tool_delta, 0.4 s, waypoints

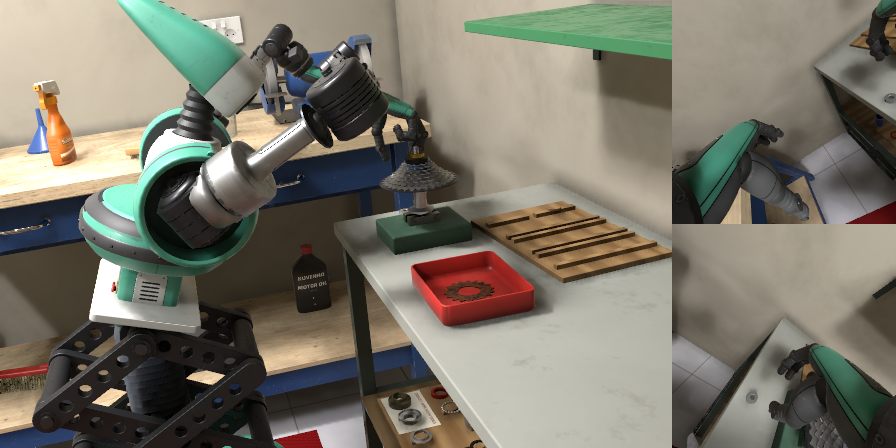R 85 362 1459, 0 100 0, 97 0 22, 40, tips 15 19 124, 24 74 125, 6 74 125, -10 40 66, -22 39 60. L -40 331 1697, 0 100 -1, -97 0 -23, 96, tips 15 12 123, 21 -106 124, 4 -106 125, -13 -107 122, -28 -104 102. Base. Camera 1315, -4 32 95, 99 12 0

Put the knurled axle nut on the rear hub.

R503501619500500500501t500500500i500499500m500500500r500500500l500500500 L500500500 B500500500
